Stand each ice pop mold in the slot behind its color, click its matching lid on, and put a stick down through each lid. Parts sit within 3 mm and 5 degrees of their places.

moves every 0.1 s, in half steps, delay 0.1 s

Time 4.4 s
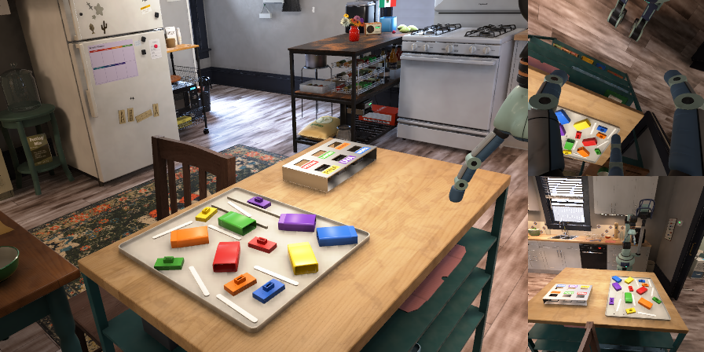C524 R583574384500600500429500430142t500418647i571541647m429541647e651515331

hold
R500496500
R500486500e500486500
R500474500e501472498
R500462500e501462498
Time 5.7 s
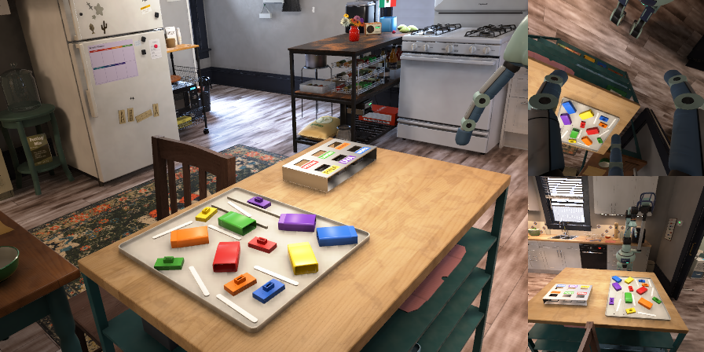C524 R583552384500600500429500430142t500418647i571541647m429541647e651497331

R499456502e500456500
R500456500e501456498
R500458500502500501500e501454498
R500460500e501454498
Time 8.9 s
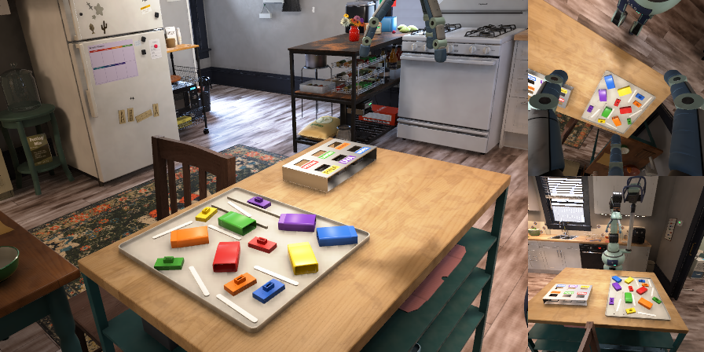C524 R565536460500600500433500426142t500418647i571541647m429541647e636476409

hold
hold
hold
hold
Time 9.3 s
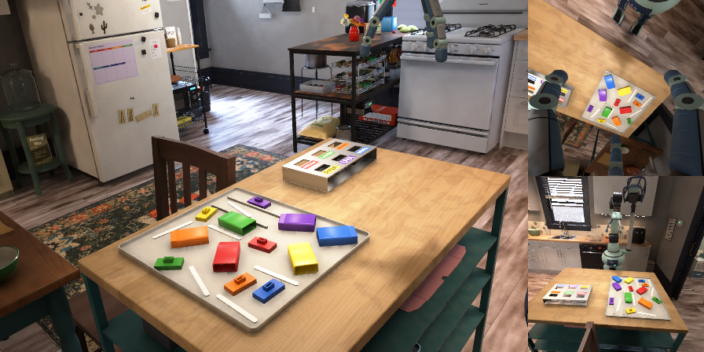C524 R565536459500600500433500426142t500418647i571541647m429541647e636476409

hold
hold
R471522506497508501500t500508500i493496500m507496500
R441546514495516504500t500512500i490494500m510494500
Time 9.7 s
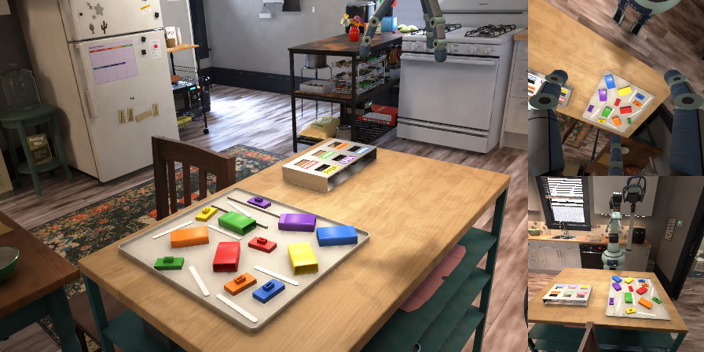C524 R565536459500600500432500427142t500418647i571541647m429541647e636476409

R416564520492522505500t500511500i490494500m510494500
R411570522489528507500t500509499i491495499m509495499
R408572522488534509500t500506500i491495500m509495500
R408572522488538509500t500505500i490495500m510495500
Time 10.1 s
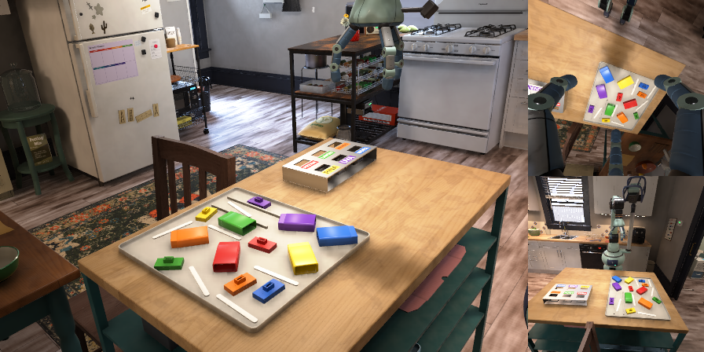C524 R547550463496600493420493441118t500433647i558533647m442533647e623478418

R408572522487540511500t500505500i490494500m510494500
R406574521486542512500t500507500i490494500m510494500
R406574521484546511500t500508500i490494500m510494500
R408572522484546511500t500508500i496498500m504498500
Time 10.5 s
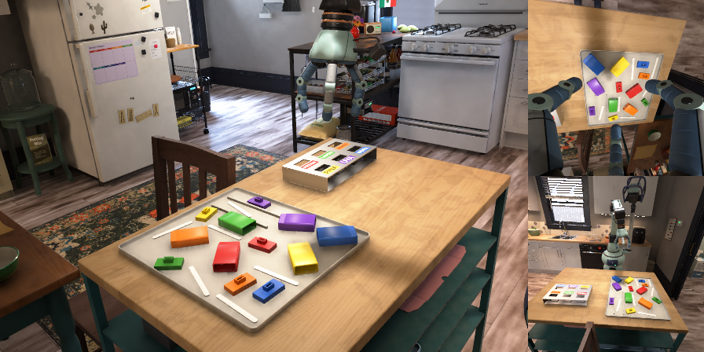C524 R526566468486598486407482469095t500440647i546527647m454527647e607484429

R410572523485548514500t500508500i496498500m504498500
R411572522485548514500t500508500i497498500m503498500
R409572521483548513500t500499500i499499500m501499500
R406574521483550513500t500503500i491495499m509495499
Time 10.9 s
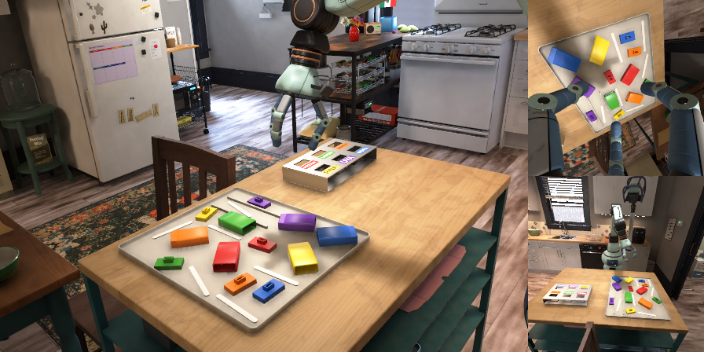C524 R506581472472594481404473506081t500449647i541524647m459524647e593493438

R406572521483548513500t500505500i499499500m501499500
R406574521483548513500t500507499i493496499m507496499
R409572521486546512500t500504500i503502500m497502500
R406574521486544512500t500501500
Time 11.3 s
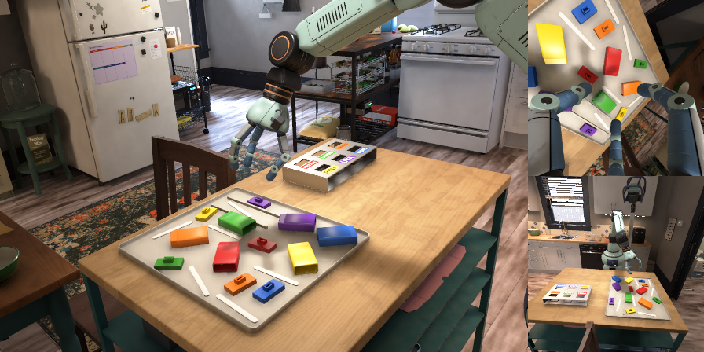C524 R486597477459589482415469542071t500454646i536521646m464521646e580506445

R406572521487540511500
R407572520489538510500i502501500
R410576519489534510500
R417576519490530508500
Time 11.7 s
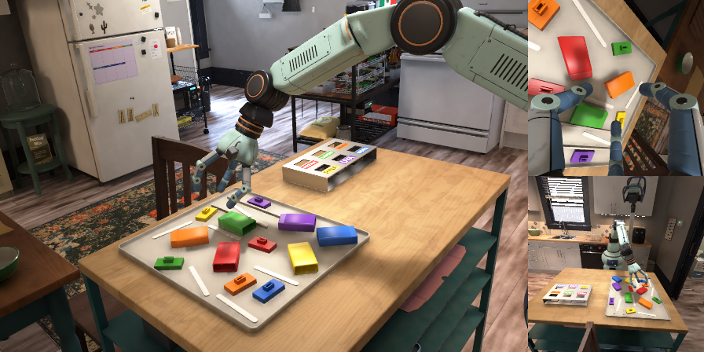C524 R465613481449585487433470568076t500454647i540523646m460523646e568523449

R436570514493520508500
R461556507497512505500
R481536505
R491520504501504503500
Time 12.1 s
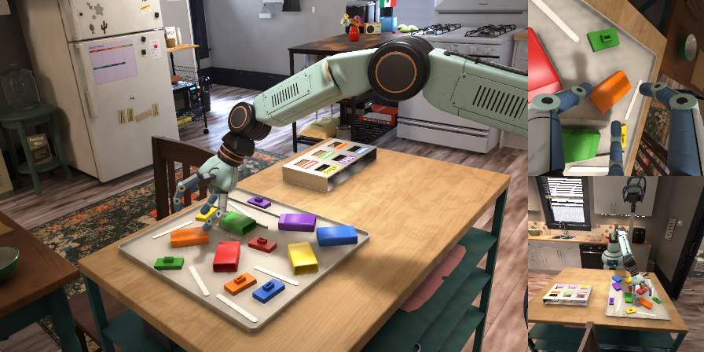C524 R453627484444583490443471577076t500454647i540523646m460523646e559543451

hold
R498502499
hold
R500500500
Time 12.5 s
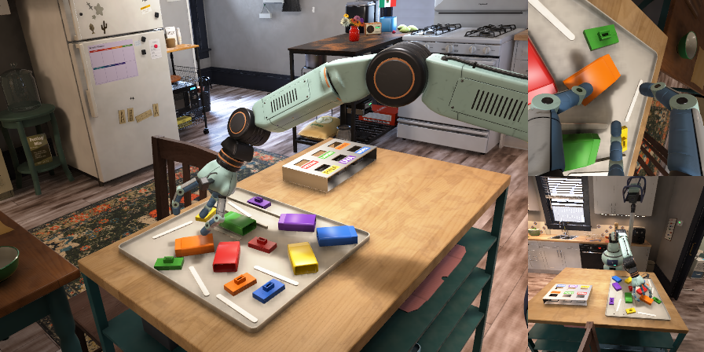C524 R452629484443582491445470578076t500454647i540523646m460523646e559545451

R501498498497502501500
R509496484491516507500
R518494469487534511500
R525490457485556514500
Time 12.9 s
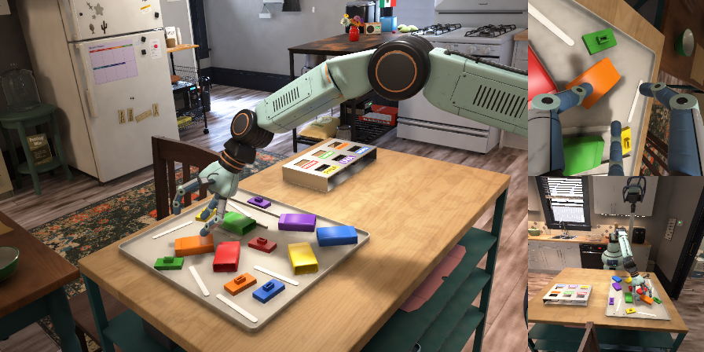C524 R453628482440580493452472583076t500454647i540523646m460523646e559542451

R527490453486570515500
R524494468494556510500
R516500481501534503500
R508500486502526501500
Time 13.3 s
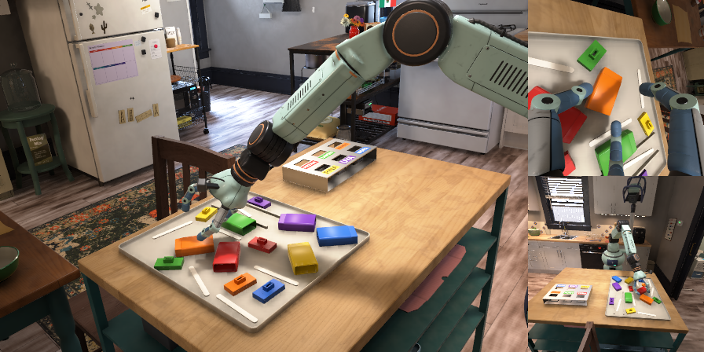C524 R458626474434574514493476597076t500454647i540523646m460523646e562526442

R505498487501524503500
R508498486502522501500
R508500486502524501500
R507500488502524501500
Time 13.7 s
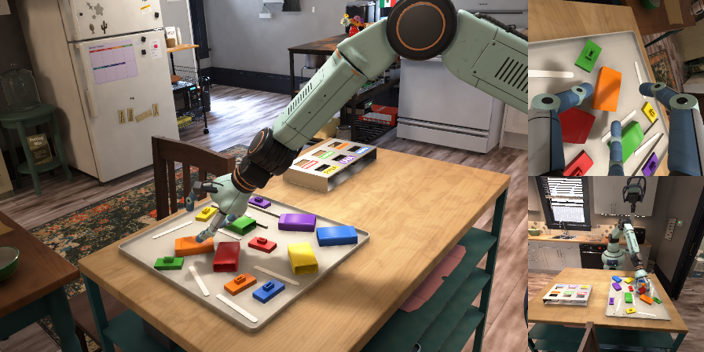C524 R460626472436573526511475596076t500454647i540523646m460523646e562523436

R508496479503540499500
R514494469505564499500
R520494458505578496500
R521496457501582494500
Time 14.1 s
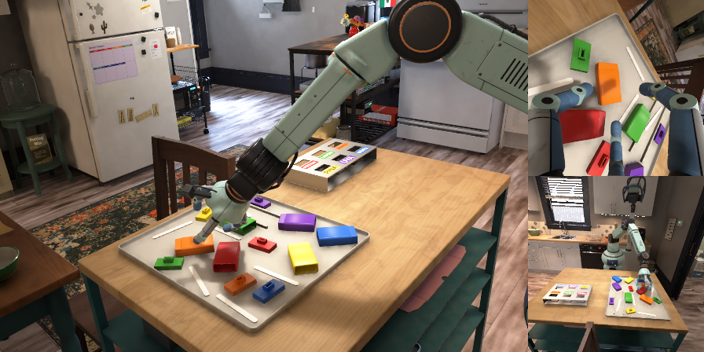C524 R463625468451572549545473585076t500454647i540523646m460523646e559523428

R520498458494580490500
R521500457486578489500
R520510458483562490500
R516522470486540492500
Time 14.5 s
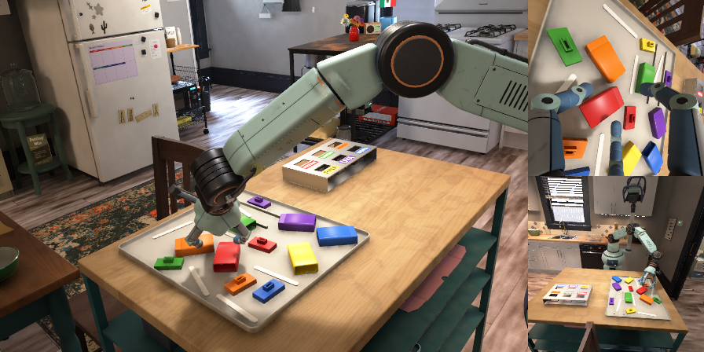C524 R469625459489578562583473549076t500454647i540523646m460523646e552532417

R508520482491524495500
R505512491495512497500
R502506497497504501500
hold
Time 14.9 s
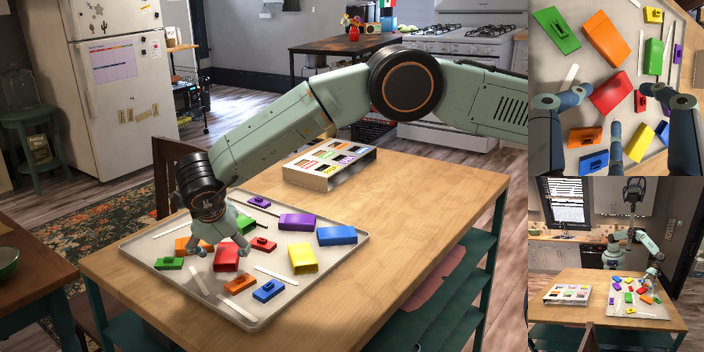C524 R471628455502582557588472537076t500454647i540523646m460523646e549540415

hold
R501518505499502497500
R504538509500502496500
R503544506
